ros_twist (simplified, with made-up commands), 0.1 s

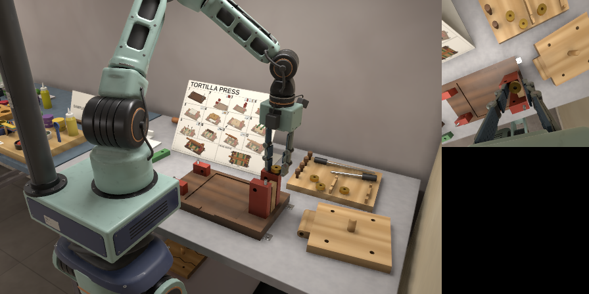R 365 -234 1007, 0 0 -100, -11 -99 0, 38. Base. Camera -441 -556 1500, 75 47 -45, 53 -85 0

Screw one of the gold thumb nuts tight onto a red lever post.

twist: {linear: {x: 0.000, y: 0.000, z: 0.000}, angular: {x: -0.01, y: 0.04, z: 2.05}}
gripper: {position: 0.038}
cmd_vel: {linear: {x: 0.000, y: 0.000}, angular: {z: 0.00}}
